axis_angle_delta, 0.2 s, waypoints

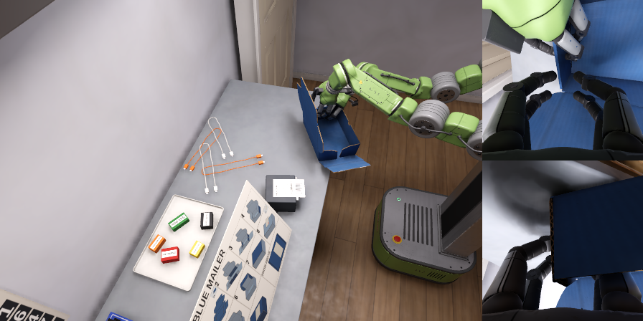R 644 -88 34, 56 24 -79, -32 95 6, 3, tips 18 -6 141, 18 13 143, -18 19 144, -18 1 143. L 663 -39 123, 32 -27 -91, -32 87 -37, 24, tips 18 24 146, 18 -17 144, -18 -26 147, -18 26 147. Base. Camera 579 966 1036, 27 -55 -79, -94 -32 -9

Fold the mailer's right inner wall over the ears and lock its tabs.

right position: -1.7 -1.2 -0.1; rotation: -0.08 -0.02 -1.00 7.5; gripper: 0.0; thumb: 0.0 1.5 -0.9; index: 0.0 -3.0 -1.7; middle: 0.0 -3.4 -1.8; ring: 0.0 3.3 -2.6
left position: -0.9 -1.2 -0.2; rotation: 0.02 0.01 -1.00 5.0; gripper: 3.5; thumb: 0.0 0.1 0.0; index: 0.0 -0.9 0.3; middle: 0.0 0.0 0.1; ring: 0.0 0.1 0.0
base: 0.0 0.0 0.0
